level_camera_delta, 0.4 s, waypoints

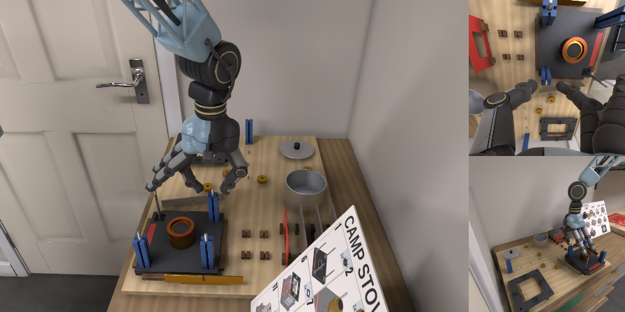R -60 497 591, -5 100 0, -100 -5 5, 35, tips 0 -30 176, 30 125 157, 0 28 178, -30 124 157. Base. Camera 634, -1 58 81, 100 2 0

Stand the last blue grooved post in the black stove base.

R538501644500500499501t500499500i500500501m500500500r500499501 B500500500
